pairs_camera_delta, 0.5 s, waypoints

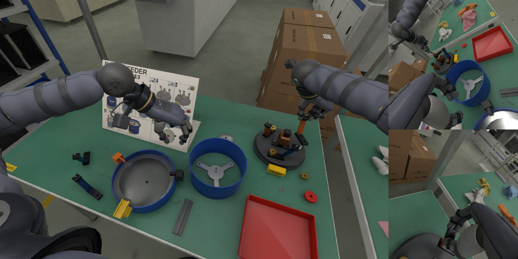R 409 -47 657, 0 67 75, 99 -11 9, 16, tips 15 31 124, 24 62 125, 6 62 125, -10 42 56, -22 42 51. L -59 29 524, 1 67 74, -100 7 -5, 28, tips 15 -25 124, 24 -68 125, 6 -68 125, -10 -40 66, -21 -39 60. Base. Head 20 48. Camera 1439, 0 -67 -74

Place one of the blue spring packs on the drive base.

R: position x=-73 y=-35 z=-96 rotation rx=-0.3 ry=-11.4 rz=-13.0 grip=-15 thumb thumb_x=+3 thumb_y=+26 thumb_z=-11 index index_x=-2 index_y=-14 index_z=-5 middle middle_x=-1 middle_y=-13 middle_z=-6 ring ring_x=+0 ring_y=+0 ring_z=+0 little little_x=+1 little_y=-1 little_z=+1 | L: position x=-124 y=-36 z=-73 rotation rx=-0.1 ry=-13.8 rz=-15.5 grip=+5 thumb thumb_x=+0 thumb_y=+2 thumb_z=+0 index index_x=+0 index_y=-3 index_z=+0 middle middle_x=+0 middle_y=-3 middle_z=+0 ring ring_x=+0 ring_y=+0 ring_z=+0 little little_x=+1 little_y=+0 little_z=-1 | base forward=+0 left=+0 turn_left=+0.0
